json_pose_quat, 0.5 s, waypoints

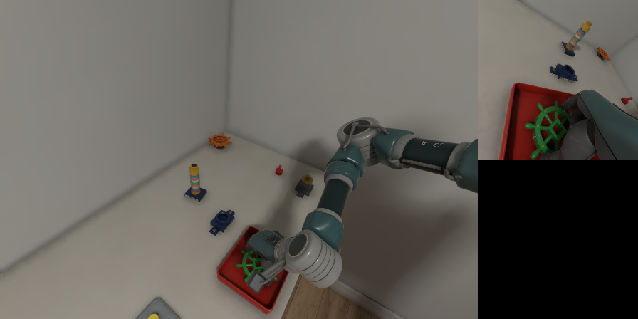R 420 -270 23, 1 0 -100, 53 -85 0, 52, tips 15 4 125, 15 97 126, 6 45 62, -10 43 56, -22 42 51. Base. Camera 490 15 567, 1 -80 -60, -100 -6 7
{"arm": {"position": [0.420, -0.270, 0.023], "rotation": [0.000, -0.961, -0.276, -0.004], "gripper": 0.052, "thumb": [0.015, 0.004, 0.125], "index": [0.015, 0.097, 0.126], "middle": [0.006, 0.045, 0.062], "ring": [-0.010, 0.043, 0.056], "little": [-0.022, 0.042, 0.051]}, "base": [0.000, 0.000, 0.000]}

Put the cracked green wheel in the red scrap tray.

{"arm": {"position": [0.419, -0.270, 0.019], "gripper": 0.037, "thumb": [0.016, 0.012, 0.125], "index": [0.015, 0.090, 0.127], "ring": [-0.011, 0.043, 0.056], "little": [-0.022, 0.042, 0.050]}}
